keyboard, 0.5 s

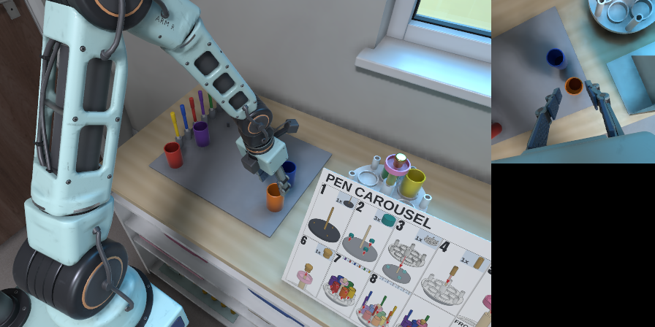R 45 701 567, 19 96 19, 72 0 -70, 58. Base. Camera 822, -3 74 67, 100 4 0

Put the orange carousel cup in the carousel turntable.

> d1 f28 w1
